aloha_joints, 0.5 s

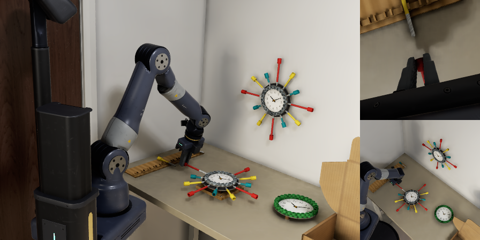R joints 25 35 97 24 52 -108, 461 -112 847, 12 29 -95, 93 -38 0, 14. Torso joints 432. Camera -1163 -767 1607, 88 37 -31, 40 -92 4
[0.442, 0.605, 1.690, 0.411, 0.908, -1.890, 0.13, 0.432]

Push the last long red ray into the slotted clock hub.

[0.469, 0.616, 1.689, 0.409, 0.907, -1.918, 0.08, 0.432]
